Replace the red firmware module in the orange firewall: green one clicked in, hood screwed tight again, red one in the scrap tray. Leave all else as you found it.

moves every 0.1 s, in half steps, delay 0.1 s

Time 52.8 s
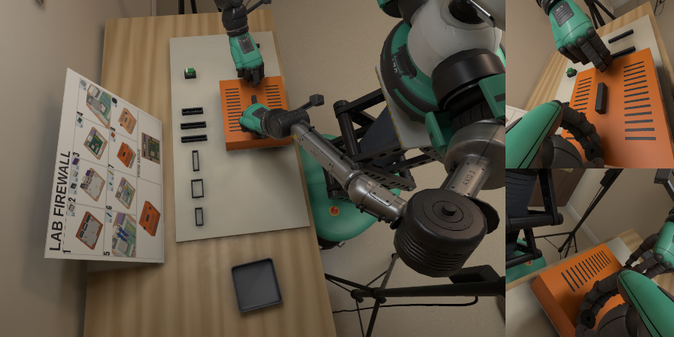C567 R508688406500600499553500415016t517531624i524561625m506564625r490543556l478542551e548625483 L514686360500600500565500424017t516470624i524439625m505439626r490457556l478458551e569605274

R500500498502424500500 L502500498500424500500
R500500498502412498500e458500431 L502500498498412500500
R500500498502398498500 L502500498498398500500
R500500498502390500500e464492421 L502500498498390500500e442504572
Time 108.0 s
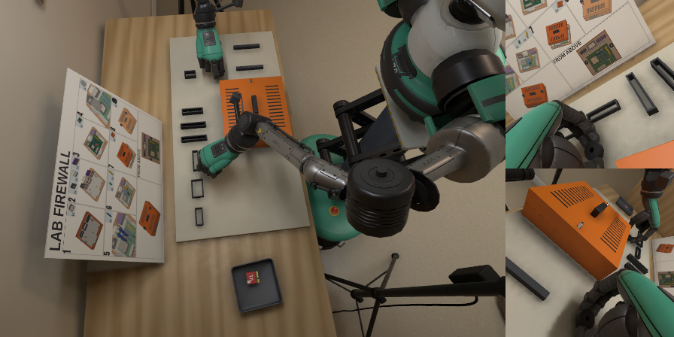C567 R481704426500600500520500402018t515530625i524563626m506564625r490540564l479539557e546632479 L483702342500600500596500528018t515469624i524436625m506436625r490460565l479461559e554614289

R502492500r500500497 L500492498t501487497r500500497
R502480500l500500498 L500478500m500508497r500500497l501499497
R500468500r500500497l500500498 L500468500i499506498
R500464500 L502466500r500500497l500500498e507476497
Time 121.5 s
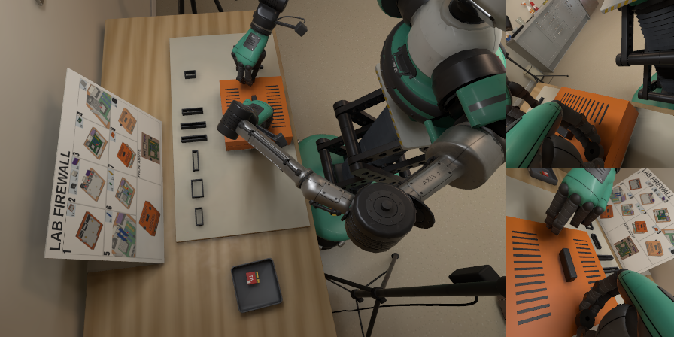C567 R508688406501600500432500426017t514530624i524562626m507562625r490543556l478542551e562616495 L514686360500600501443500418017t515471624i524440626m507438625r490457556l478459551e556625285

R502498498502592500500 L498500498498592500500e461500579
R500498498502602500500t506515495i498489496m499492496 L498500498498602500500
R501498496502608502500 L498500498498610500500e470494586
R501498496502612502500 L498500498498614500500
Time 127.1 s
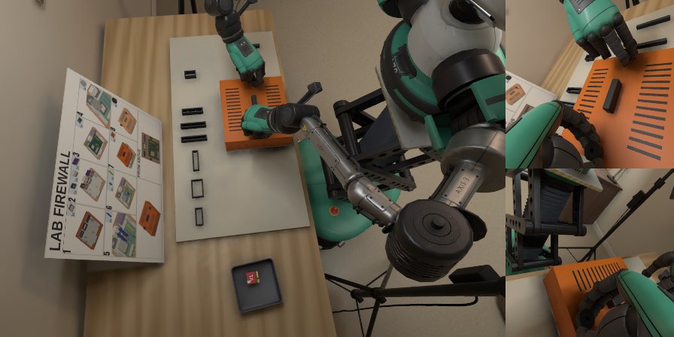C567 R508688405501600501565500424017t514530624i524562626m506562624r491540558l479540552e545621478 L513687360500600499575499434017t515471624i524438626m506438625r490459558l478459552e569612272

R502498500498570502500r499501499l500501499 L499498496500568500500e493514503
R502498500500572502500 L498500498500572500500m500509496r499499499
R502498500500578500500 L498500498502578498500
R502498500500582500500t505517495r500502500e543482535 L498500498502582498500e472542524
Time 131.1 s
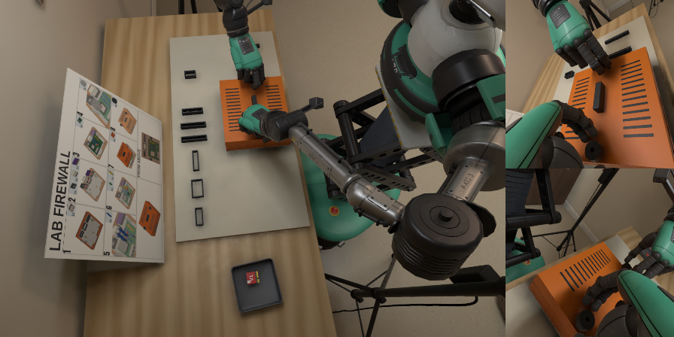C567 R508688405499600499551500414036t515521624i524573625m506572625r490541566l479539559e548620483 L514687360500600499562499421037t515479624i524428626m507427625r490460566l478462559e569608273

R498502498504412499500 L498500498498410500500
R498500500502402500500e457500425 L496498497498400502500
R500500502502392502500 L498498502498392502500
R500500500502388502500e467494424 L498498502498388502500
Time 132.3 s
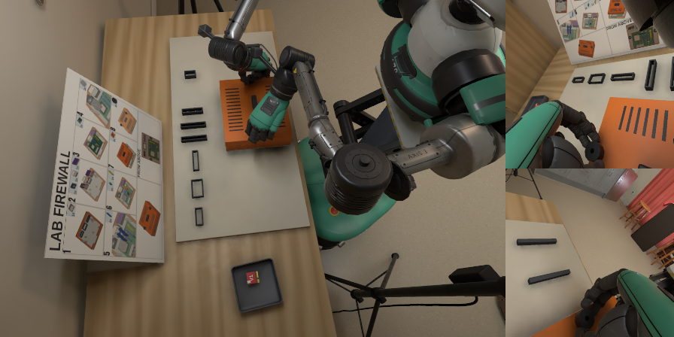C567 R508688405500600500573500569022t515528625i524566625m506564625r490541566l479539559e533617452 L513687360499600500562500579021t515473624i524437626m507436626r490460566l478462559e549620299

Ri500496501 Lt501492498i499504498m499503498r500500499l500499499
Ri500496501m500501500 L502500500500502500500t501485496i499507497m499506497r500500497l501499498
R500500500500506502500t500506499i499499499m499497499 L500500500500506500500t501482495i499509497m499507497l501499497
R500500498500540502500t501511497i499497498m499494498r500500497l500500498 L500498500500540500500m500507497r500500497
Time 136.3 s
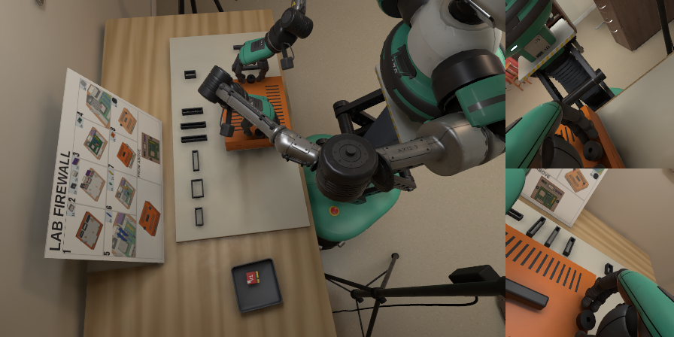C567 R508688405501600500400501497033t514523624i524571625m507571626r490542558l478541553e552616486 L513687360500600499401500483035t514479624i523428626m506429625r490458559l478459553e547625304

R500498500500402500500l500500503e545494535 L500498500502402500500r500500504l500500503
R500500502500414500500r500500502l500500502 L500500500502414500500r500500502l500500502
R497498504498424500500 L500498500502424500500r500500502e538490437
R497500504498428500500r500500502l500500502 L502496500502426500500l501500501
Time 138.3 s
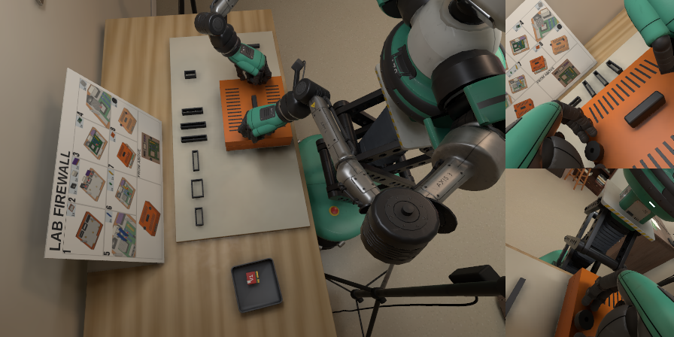C567 R508688405500600499600500497036t515522624i524572625m507572626r490541565l479540559e536622462 L513687360500600501599500511036t515478624i523428625m506428625r490460566l479460559e560617281

R500500500502388500500 L502502500498388498500e449522593
R500498500504416501500i500495500m500494500 L502500500496416499500t500495500i500504500m500505500e467506570
R500498500504460503500t500504500i500495500m500494500 L502498500496460499500t500496500i500504500m500505500
R500498502502490502500i500495500m500494500 Lt500496500i500504500m500505500
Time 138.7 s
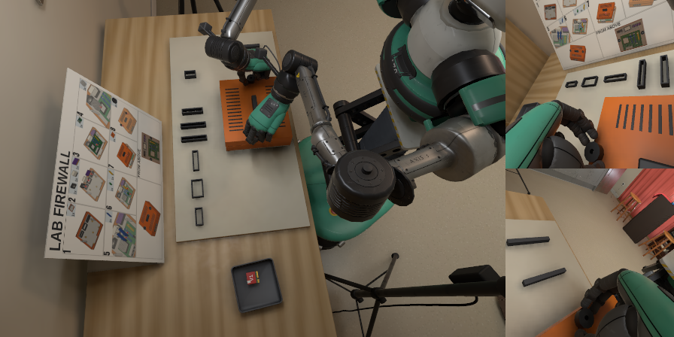C567 R508688405501600500576500566026t515526624i524567625m507566626r490541565l479540559e533619452 L513687360499600501566500575027t515474624i523431625m506433625r490460566l479460559e550621297

Rt500504500i499499500m500497500 Lt500501500i500504500m500505500
Rt500499500i499499500 Li500504500m500505500
Rt500507498i499496499m499496498 Li500504501m501500500
R498500500500504500500t501513497i499492498m499493497r500500497l500500497 L500500500500504498500i500504501
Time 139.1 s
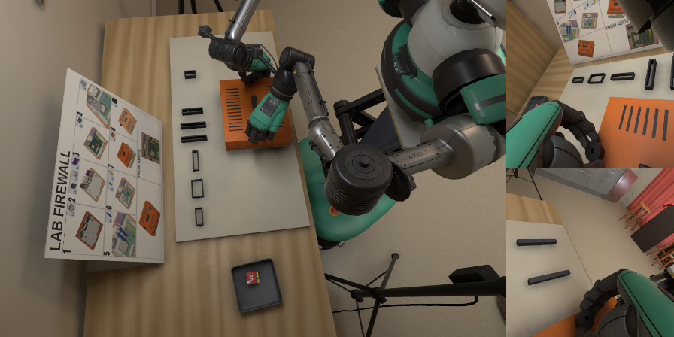C567 R508688405500600500573500569021t515528624i524564626m507563626r490541565l479540559e533618452 L513687360499600500562500578022t515474625i523436625m506438626r490460566l479460559e549621299

R500500500500532500500t502516495i499490497m499491496 L502500502500532498500t500498499i500500499m500502499
R500500500500574502500r500500497 L502500500500574500500t500492498i500503498m499505498r500500499e524480447
R500500500498604502500t502516495i498490497m500491496r500500497l501500498e510514540 L502500500502602500500t501487497i499506497m499508497r500500497l500500498
R500500500498612500500i498490497m500491497l501501498 L502498500502612500500t501483496i499508498m500509497
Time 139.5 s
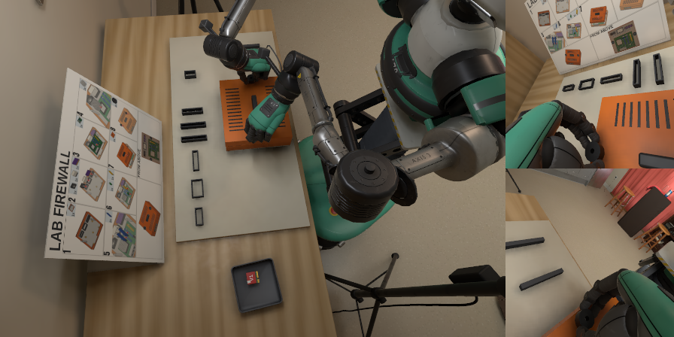C567 R508688405500600500588500548017t515530624i524563625m506561625r490541563l479540557e533620454 L513687360500600500580500560020t515472624i524437625m506438625r490460566l479460559e551619294

R500500500498614500500r500500497l500501498e524506565 L502498500502614500500r500500497l501500497
R500500500498614500500r500500497l500500498 L502500500502614500500m500509497r500500497
R500500500498606500500 L502500500502606500500l501499498e553490444
R500500502498594500500r499501498l500500498e541498573 L502500500502594500500i498508497r500500497l500500498e538476465
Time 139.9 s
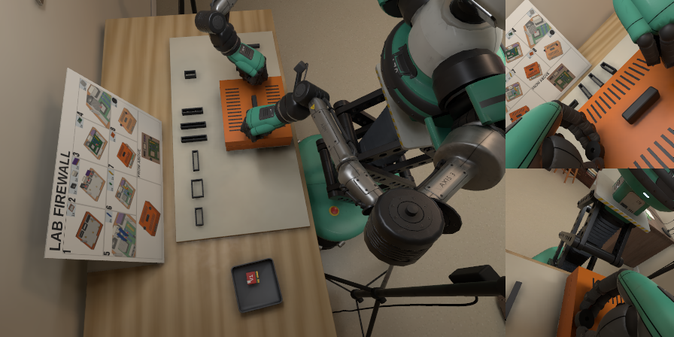C567 R508688405500600501595500468017t515530624i524563625m506561625r490541559l479540554e538622467 L513687360500600499598499482017t516470624i524438625m506438626r490460562l479460556e564616276

R502500502498586502500 L502500500502586498500
R502498502498578502500 L502500498502578498500m500510496r500499497l500500498
R502498500498570502500t503516495r500501499l500501499e544494553 L500500498502570500500
R502500500498568500500 L500500498502566500500e495508503
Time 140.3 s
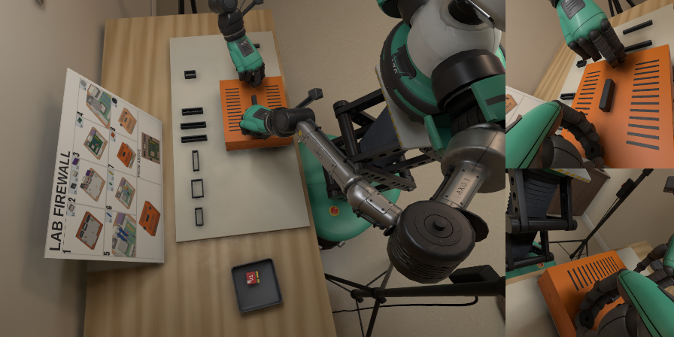C567 R508688405500600500556500417017t514530624i524562625m506561625r490541557l478540552e547621481 L513687360500600499567499426017t516470624i524438625m506438626r490460559l478460554e569612272

R502500500500572500500 L500500498500570498500r500499498l500499498
R502500502500578502500r500501499 L500500498500578498500
R502500502500580502500 L500500498502582498500
R502500502500578500500e536480528 L502500498502580498500t499486496r500498499l500499499e467536531
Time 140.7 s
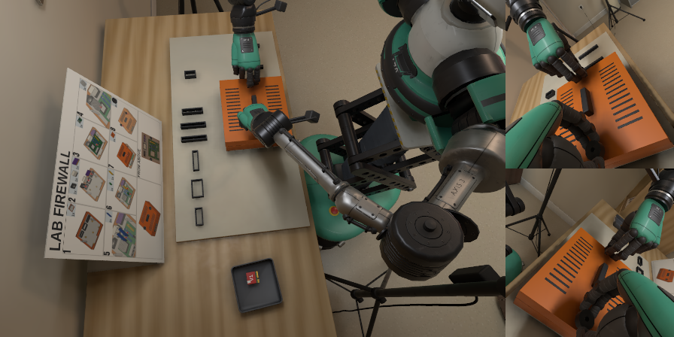C567 R508688405500600500506500400017t514530624i524562625m506561625r490542556l478541552e555619490 L513687360499600499521499402017t517470624i524437625m506438626r490458556l478459551e567617273

R502498500500574500500 L502500498500576498500
R504498501500572502500 L502500498498574498500
R504500501500572502500 L500500498498574498500
R504500499500574500500 L500500498500574498500e461510557
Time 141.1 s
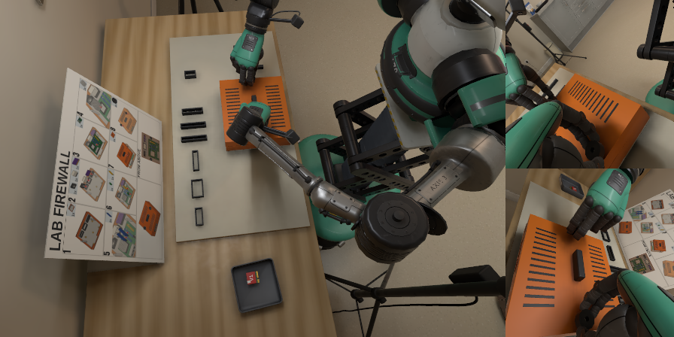C567 R508688405500600500452500412017t514530624i524563625m506561626r490543556l478541551e562616495 L513687360499600500465500406017t516470624i524437625m506438626r490457555l478458550e560624280

R504498499502576500500 L501500496500576498500
R502498498502584500500 L501500496498584500500
R502498498500594502500 L501500496498594500500e461500579
R502498498500604502500 L501500496498602500500
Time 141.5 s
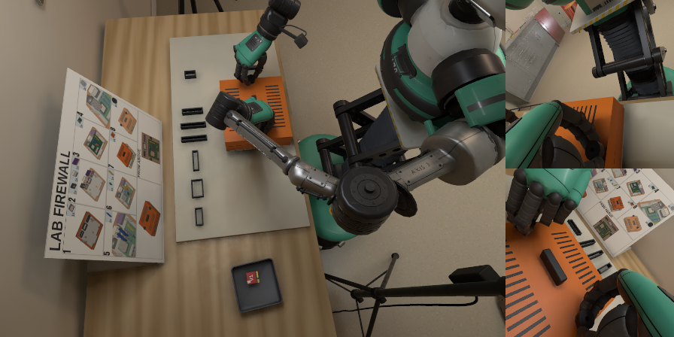C567 R508689406501600500412501452017t514530624i524563626m506561626r490543556l478541551e560617493 L513687360500600501419500441017t516470624i524437625m506438626r490457555l478458550e552626293

R503498496502610500500e423494423 L500500498498610500500e473492583
R501498496502612500500 L500500498498612500500
R501498496502612500500t504515496e428502404 L501500496498612500500t500486496i499507498e487482559
R503498496502584500500t502507499i499495499m500496499 L500498498498582500500t500493498i499503499m500505498
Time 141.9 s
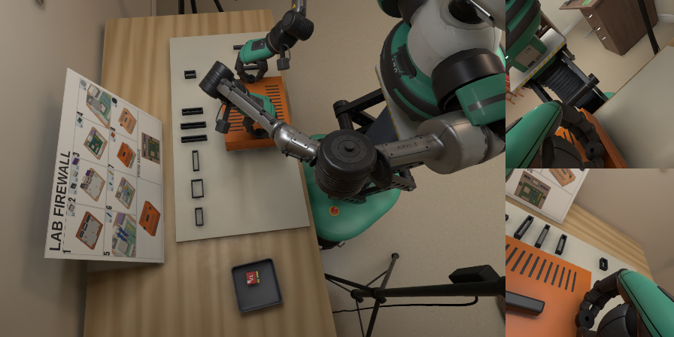C567 R508689406500600499404501528017t514530624i524563625m506561626r490543556l478541551e546617480 L514687360500600501401500515017t515470624i524438625m506438626r490457555l478458550e546625309

Rt500500499i500501500m500501500 L500498498498536500500t501500500i500499500m500499500
Rt500499500i500501500 L500500498500506500500t501500500i500498500
R500500498502494498500t500498500i500502500m500501500 L500500498500496500500t501501500i500498500m500498500
R500500498502466498500t500498500i500502500m500502500 L500500498500466500500t501501500i500497500m500498500
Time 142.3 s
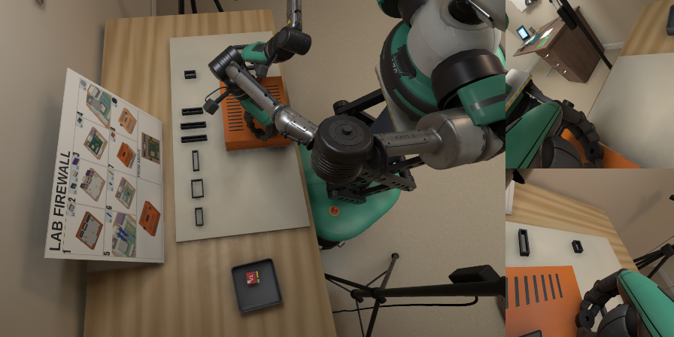C567 R508688406499600499421500561020t514529624i524564626m506563626r490543556l478541551e540618471 L514687360500600500413500550020t514472624i524437625m506437626r490457555l478458550e545623314

R500498498502424500500t500497500i500503500m500503500e540490557 L500500500500424502500t501503500i500496500m500497500e507510469
R500498500502398500500t501493500i500507499m500510499r500498503l500499503 L500500500500396502500t500507499i500493500m500492499r500501502l500501501
R502498500500388500500t501495501m500509499r500498507 L502500500502386500500r500502506l501502505e517510432
R502498502500390502500i500504500m500505500 L502500500502388500500t500503500r500502504l501502504
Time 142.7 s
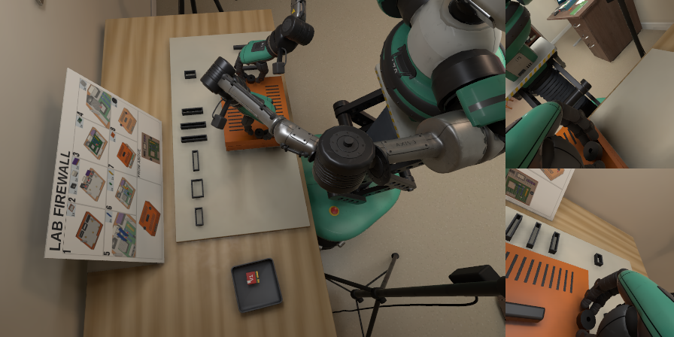C567 R508688405501600500402501519028t514525624i524568626m506568626r490542557l478541552e547616481 L513687359499600499400499506028t515475624i524432625m506432626r490457556l478458551e546625308

R502498502500394502500r500500503l501498503e568500559 L500498500502392500500i500498500r500502507l501501506e534502414
R500500502500402500500m500499500r500500502l501498503e548488540 L502498502502400500500
R498498502500414500500t501500500r500500502l501499503 L502498502504412501500r500501505l500501504
R498498502498424502500r500500502 L502500500504422499500l500500502e538494437
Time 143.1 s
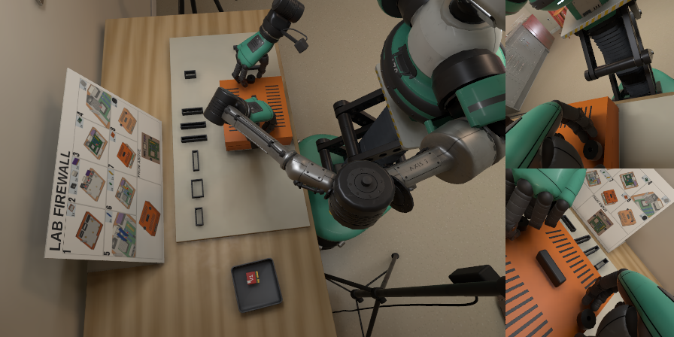C567 R508689405501600501416501445036t514522625i524572626m506573626r490541563l479539556e560616494 L513687360499600498425498434036t515479624i524428625m506427625r490460564l479460557e552625291

R498498502498428500500r500500502l500500502 L500498500502426500500l500500501
R497498504500428500500e494510497 L500496502502426500500
R498500502500428500500 L502498502502428500500
R500502500500428500500 L500498500502426500500
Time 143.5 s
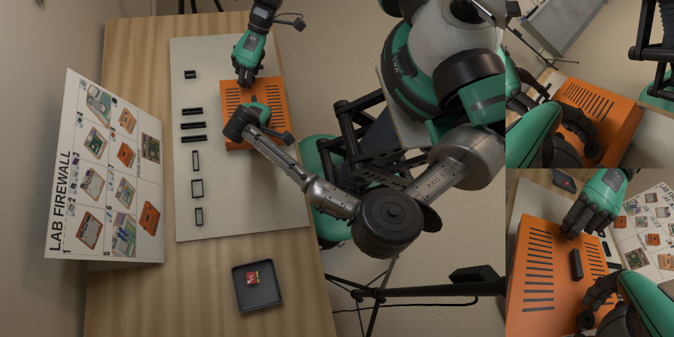C567 R508688405500600501457501410036t515522625i524572626m506573626r490541565l479539559e561616494 L513687360500600499470499404036t515479624i524428625m506427625r490460566l478461559e560623280

R500500498500424500500 L500498500502424502500e531462468
R500498498498420500500 L500498500502422502500
R500500500498422498500 L502498502502424500500e517436495
R500498500500428500500 L502496502502430500500e512440504
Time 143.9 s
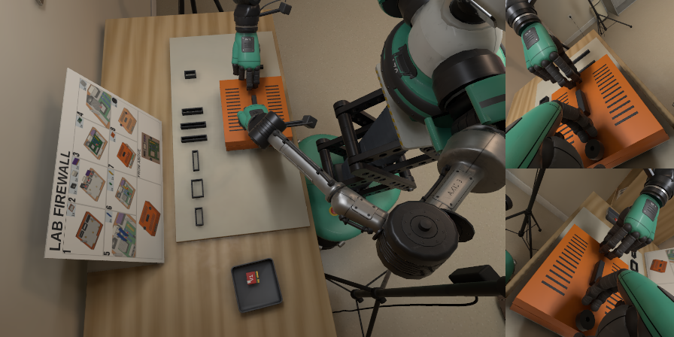C567 R508688405500600500511500401036t515522625i524572626m506573625r490541566l479539559e555620490 L513688359500600499525499403036t515479624i524428625m506427625r490460566l478461559e567616273

R500500500502434500500e477506476 L504496503500436500500e508472501
R498500500502434500500e461500453 L504498503500436498500e505514493
R500502498502424498500 L502502500500424498500e500550488
R498498498502414500500 L498500500500412500500
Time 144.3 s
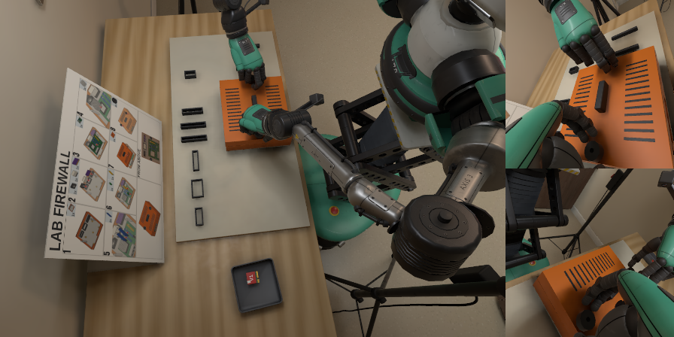C567 R508689406500600500558500419036t515522625i524572626m506573625r490541566l479539559e547622481 L514687360501600500568499427036t515479624i524428625m506427625r490460566l478461559e569610272

R500502500502404500500e455502426 L496500499498402502500
R500500500502396500500 L498498502498394502500
R500500502502390500500e464494421 L498498502498388502500
R500500500502388500500 L498498500498386502500
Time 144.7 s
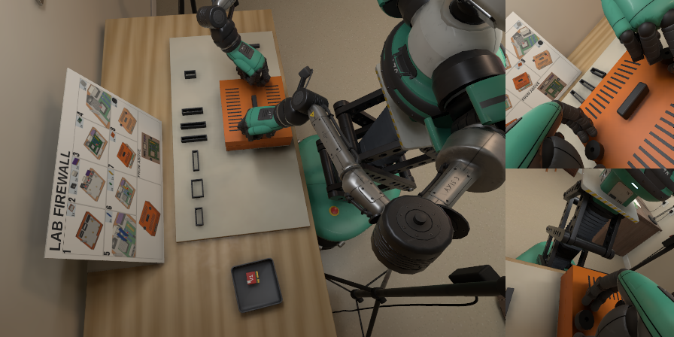C567 R508688405500600499597500475036t515522625i524572626m506573625r490541566l479539559e538622466 L513687360501600501599499488036t515479624i524428625m506427625r490460566l478461559e563617277

R498500500504388503500t500506500i500494500m500495500e481486438 L500500500496386499500t500495500i500504500m500504500e439520592
R498500500504388503500 L502500500496388497500e449520593
R500498500502412502500t500506500i500494500m500495500 L502500502496412499500i500504500m500504500e464508573
R500500500502456500500t500505500i500494500m500495500 L502500502496456499500t500496500i500504500m500504500
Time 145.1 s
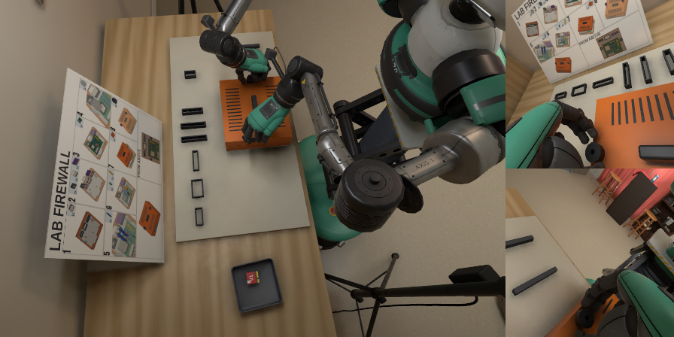C567 R508688405500600499584500554028t515526625i524568626m506569626r490541566l479539559e533620454 L513687360500600501576499565030t515475624i524431625m506430625r490460566l478461559e551620294

Rt500505500i500494500m500495500 Lt500496500i500504500m500504500
Rt500500499i500494500m500494500 L500498498500498498500t500496500i500504500m500504500
Ri499499499m500494499 L502500498t500501500i500504500m500504500
Rt500506499i499495499m500498499 Li500504500m500504500
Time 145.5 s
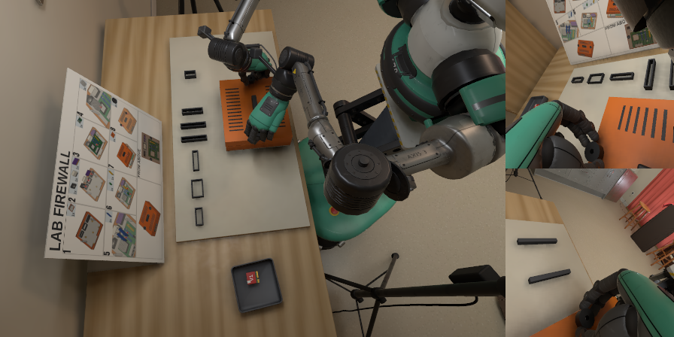C567 R508688405500600500573500569020t515529625i525564626m506564626r490541566l479539559e533619452 L513687360500600500562500578022t515472625i524435625m506435625r490460566l478461559e549621299

Rt501514497i499493498m500497498r500500498l500501499 Li500504500m500502500
Rt502520495i499490497m500494497r500500497l501500497 Lt500497500i500501500
R500500500500502500500t502514496i499492497m500495497l501501497 L500500500500502500500t501490498i499503499m500504498r500499498l501500499
R502500500500528502500i498491497r500500497 L502500500500528500500t501483496i499505498m500507497r500500497l501500497
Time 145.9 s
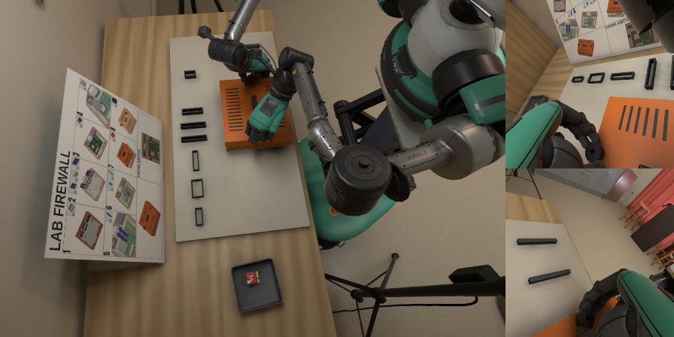C567 R508688405500600500573500569017t514531624i525563626m506563625r490541564l479539558e533619452 L513687360500600500562500578021t515473625i524438625m506437625r490460566l478461559e549621299

R502500502500570502500m500495498r500500497l501501498e505510521 L500500500500572500500t501485496i499506498e524478449
R500500502500600500500l500500498 L500500500500602500500r500500497l501500497
R500500500498610500500t503514496r500500497l500500498e515512549 L502500498502612500500t500484495i499507498m500507497r500500497e552480413
R502500500498612500500t504516496m499494498l500500498 L502500498502612500500l500500498
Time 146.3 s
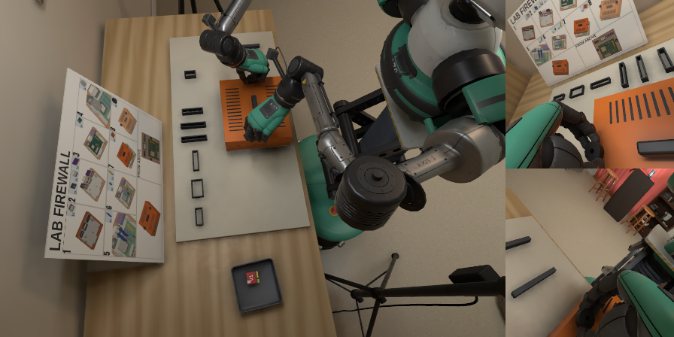C567 R508688405499600500595501532018t514530624i524563626m506563625r490541561l479540555e534621456 L513687360500600500590500544017t516471624i524439625m506438625r491460563l479461556e554618290

R502498500498612500500t504518495i498490497m499493497r500501497l500501498e531504576 L502500500502614500500r500500497l500500498e565492421
R502498500498606500500t504519494l500501498 L502500500502608500500l500500498
R502498500498594500500e542498571 L502500498502596500500e541480460
R502498500496586499500t503519494r499501499l500501499 L502500498502586500500r499499498l500499498
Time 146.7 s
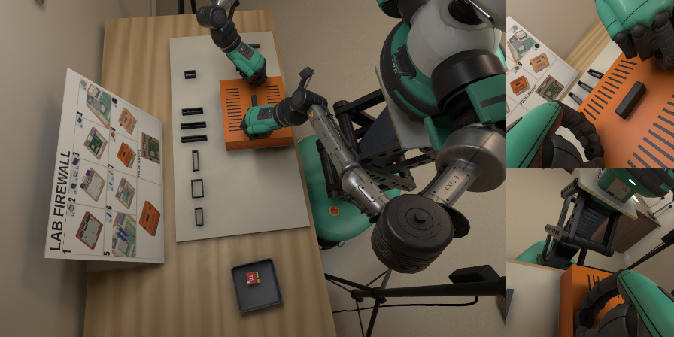C567 R508688405499600501589501454017t514530624i524563626m506562625r490541558l479541552e540622470 L513687360501600499594499465017t516470624i524439625m506437625r491460559l479461554e566615274

R502498500496578499500 L500500498502578500500
R502498500498572500500e544494555 L500498498502572500500
R502498500498568502500i498489497r500501499 L498500498502568500500r500499499l500499499e495504503
R502498498498570502500 L498500498502570500500
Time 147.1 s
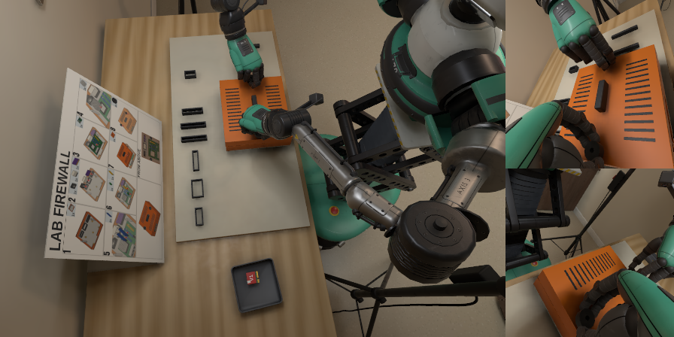C567 R508689406500600500549500413017t514530624i524563626m506562625r490542557l478542551e548622482 L514687360500600499559499419017t516470624i524438625m507437625r490459558l479460552e569612271

R502498498498576502500t504516495i499490497m500495498 L498500498502576500500
R502498500500582500500t504518494i498489496m500494497e543484537 L498500498500582498500t499485495r500499499
R502498500500580500500 L500500498500582498500
R502498498500576502500m500493497 L500500498500578498500e464526539
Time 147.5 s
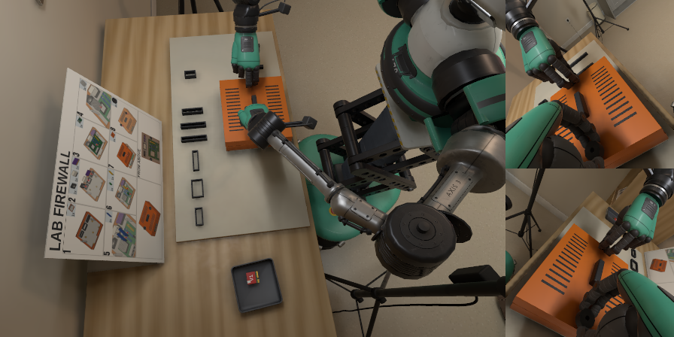C567 R508689406500600501496501400017t514531624i524563626m506562625r490543556l478542551e557619491 L514687360500600499508499400017t516470624i524438625m507437625r490458557l478459551e566620274

R502498498498574502500 L500500498500576500500
R504498499498574502500e519508511 L500500498500576500500
R503498496500576500500 L500500500500576500500
R503498496500578500500 L500500500498578500500
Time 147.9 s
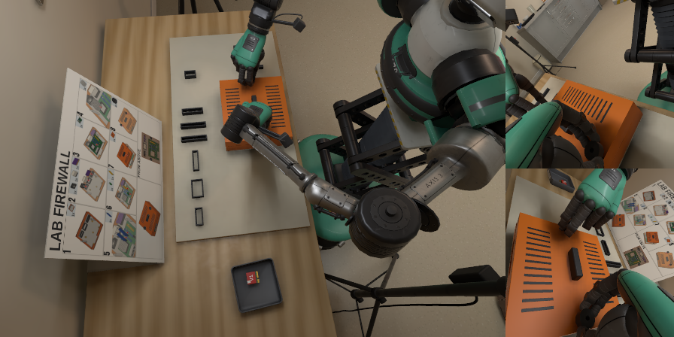C567 R508689406500600500444500417017t514531624i524563626m506563625r490543556l478542551e562618495 L514687360500600500453500412017t516469624i524438625m507437625r490458556l478459551e558624283

R503498496500586502500 L500500498498586500500e458504572
R501498496500594502500 L500500498498596500500
R501496496500602502500e439500450 L500500498498604500500e465496584
R500496498500608502500t506518495 L500500498500608500500
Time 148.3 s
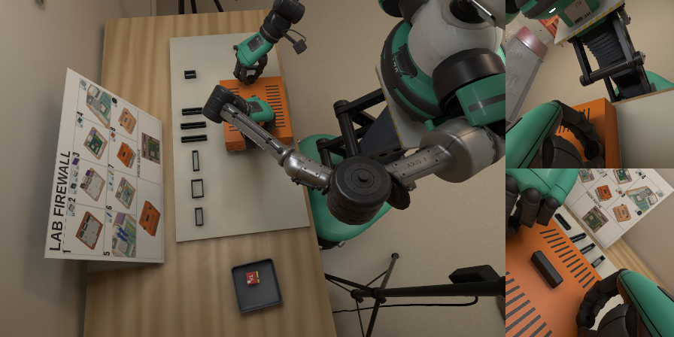C567 R508689406501600500406501466017t513531624i524562626m506563625r490543556l478542551e558620493 L513687360500600500410500457017t516470624i524438625m506437625r490458556l478459551e550626297

R500498498502612500500e422498417 L500500498500580500500
R498498498502612500500 L500500498498536500500t495486496r499499499l500499500
R501496496504580501500t508519494
R502498498504536501500t510519494i498491497m499491497
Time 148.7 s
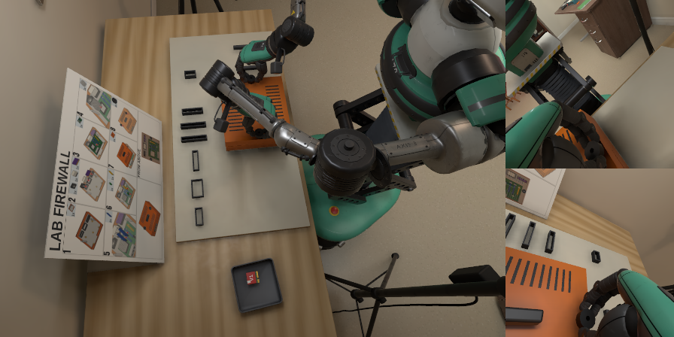C567 R508689405500600499410501543017t511530624i524561625m506564625r490543556l478542551e544620477 L514687360500600500401500510017t519470624i524438625m506438624r490458556l478458551e546625309

R502498502
Rm499488496 Lt493486495m500506498
R502498502500502500500
R502498502500514500500e494496487 L500500498500514500500
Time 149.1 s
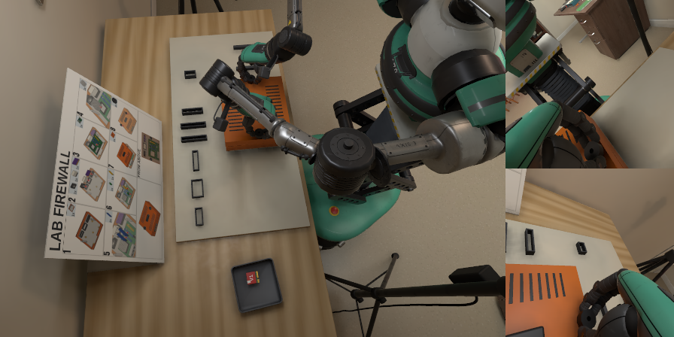C567 R508689405499600500418500557016t513531624i524561625m505564626r490543556l478542551e541622473 L513687360500600500401500511017t519470624i524438625m506438625r489457556l478458551e546625309

R502498502500532498500 L502500500500534500500
R502498502500544498500 L502498500500546500500t492486495e497490520
R502498502500548500500e483504467 L502498500500548500500
R502498502502536500500 L502498500500534500500
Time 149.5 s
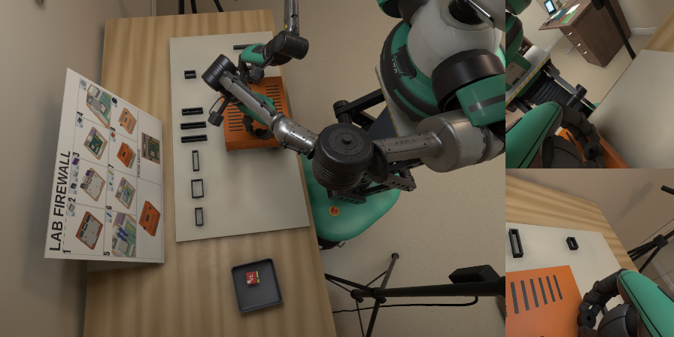C567 R508689405500600499430500572016t512531624i524561625m505564626r490543556l478542551e539622469 L513687360500600500405500530016t518470624i524439625m505438625r489457556l478458551e545624311

Rt511518495m500490496 L502498498500516500500
hold
hold
Rt508512497i499495499m500493498 Lt496491497i499505498m501503498
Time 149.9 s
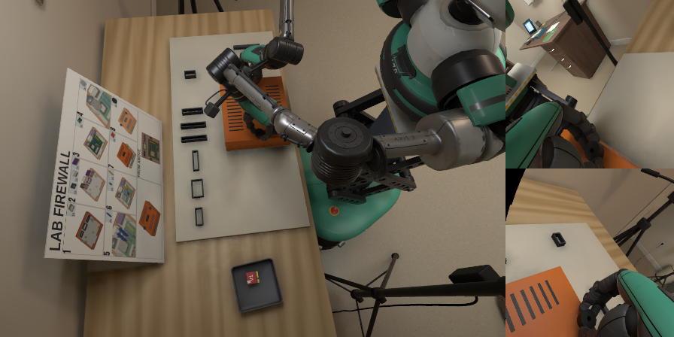C567 R508689405500600500442500582016t512531624i524560625m505564626r490543556l478542551e537622465 L514687360500600500410500544016t516470624i524438625m505439625r489457556l478458551e545623313

R504498503500500500500t502503499i500499499m500498499 L500498498500498502500t499498500i500501500m500501500
Rt500499500i500501500m500501500 Lt500501500i500499500m500499500
R502496502t500499500i499502500m500501500e500490500 L500496498t500501500i500499500m500498500
R502484502t500498500i499502500m500502500e501474496 L500484498t500502500i500498500m500498500
R502468502500496498500t500498500i499502500m500503500e504460501 L501468496500496500500t500502500i500497500m500498500
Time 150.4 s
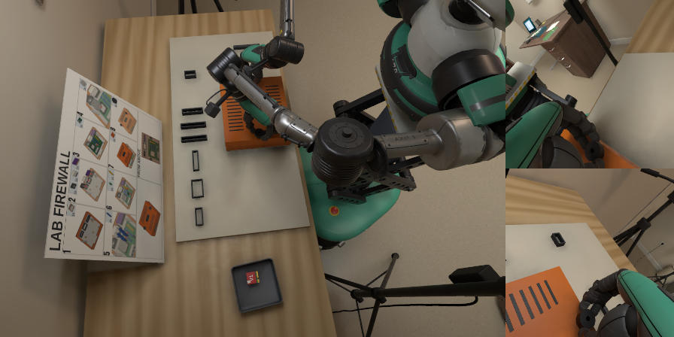C567 R508688405499600500442500582020t511529624i525563626m505565626r490543556l478542551e537621465 L514687360500600500410500544020t516472624i524437625m505437625r489457556l478458551e545623313

R505448509500484500500t501494500i500507500m500507500r500499502l500499501e515458523 L505448491500486500500t500506500i500492500m500493500r500501502l500501501
R509438518500472500500t502489500i500512500m500511500r500499504l501497503e526464540 L512436486500472500500t499510500i500489500m501488500r501503503l501502505e507470469
R510428526500458500500t503490500m501508500l501498505e541464561 L516426478500458500500r500502506l500501503e515450456
R511424532502450500500i499506500r500499506 L518424473500450500500r500501504l501502505e523448445
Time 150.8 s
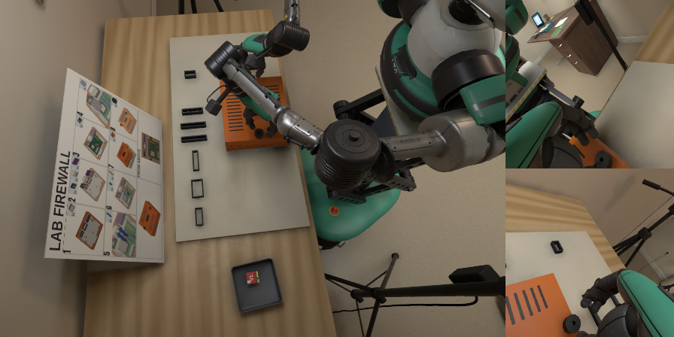C567 R509679407500600500434500575033t512523625i525570626m505572626r490542558l478540552e540613470 L515677358500600500406500534033t515478624i524429625m505430625r490459558l478459552e546619309

R512436528502456500500t502498500l500500502 L518438474500454498500l500500503e522466449
R509454520500468500500r500499505l500500502 L513454482500466498500r500500502e516482464
R502478510500484500500r500500502 L505478491500482498500r500500502l500500502e509492481
R499494504r500500502l500500502 L500492498r500500502
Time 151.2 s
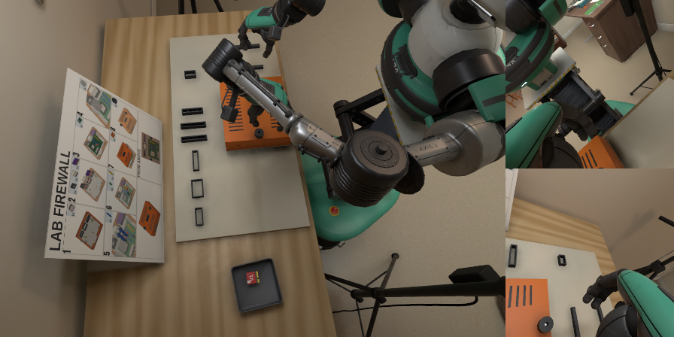C567 R511666413500600500414500551044t515517624i524576626m506576626r490540564l478539556e550608483 L518664353500600500400500504043t515483624i524424625m506424625r490460562l478460557e550610299

Lr500500502
R500500500500500500500l500500502 L500500500r500500502l501500501
Lr500500502
Rl501500501 Ll501501501
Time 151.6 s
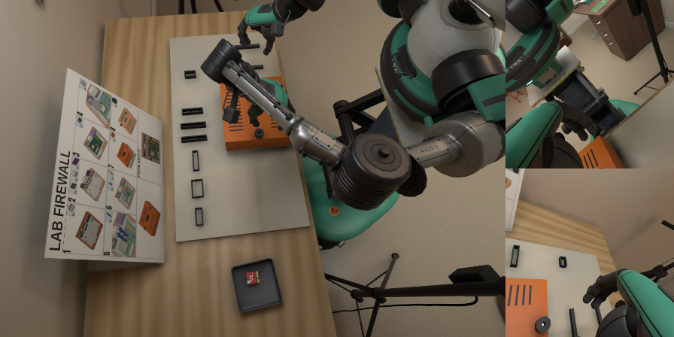C567 R511665413500600500413500549044t515517624i524576626m506576626r490541566l478539559e551608484 L518663353500600500400500501044t515483624i524424625m506424625r490460565l478460559e551610298

hold
hold
hold
hold
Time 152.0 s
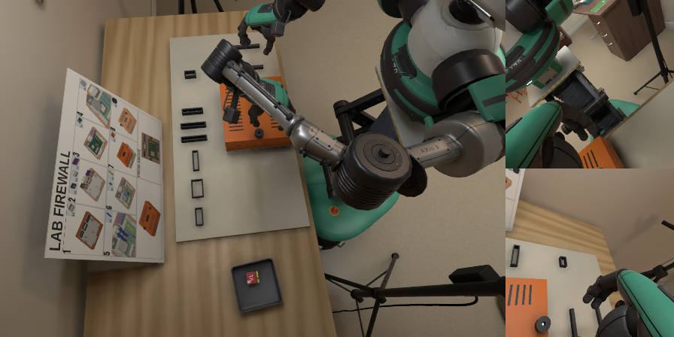C567 R511665413500600500413500549044t515517624i524576626m506576626r490540566l479539560e551608484 L518663353500600500400500501044t515483624i524424625m506424625r490460566l479461560e551610298

hold
hold
hold
hold
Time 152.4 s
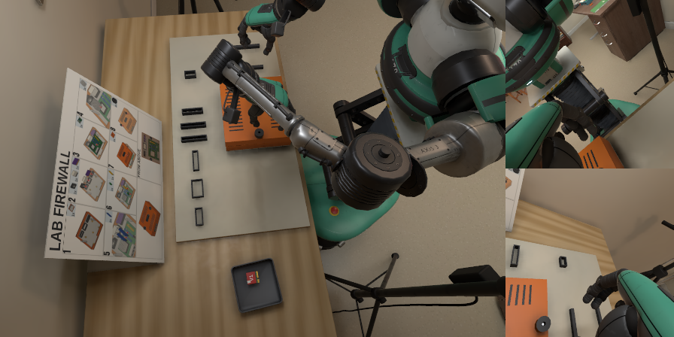C567 R511665413500600500413500549044t515517624i524576626m506576626r490541566l479539560e551608484 L518663353500600500400500501044t515483624i524424625m506424625r490460566l479461560e551610298

done
